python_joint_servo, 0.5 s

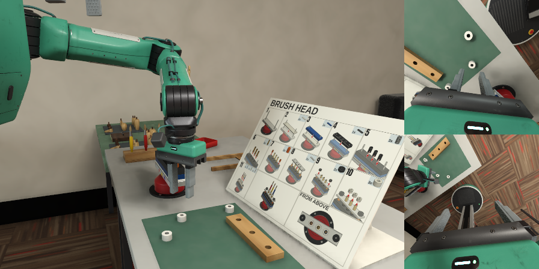R joints 98 38 -59 123 -63 115 -87, 396 -153 453, 0 0 -100, 0 -100 0, 110. L joints 80 33 -103 110 76 -76 -44, 499 104 78, 0 0 -100, -84 55 0, 36. Torso joints 684. Base. Camera 573 -592 381, -4 97 -24, 100 4 -1
right.servo_j([1.713, 0.668, -1.036, 2.153, -1.102, 2.009, -1.520])
right.gripper.move(0.110)
left.servo_j([1.403, 0.581, -1.789, 1.921, 1.324, -1.330, -0.763])
left.gripper.move(0.036)
torso.move(0.684)
base.move(0.000, 0.000, 0.000)

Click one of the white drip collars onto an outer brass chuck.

left.servo_j([1.377, 0.576, -1.799, 1.903, 1.299, -1.313, -0.750])
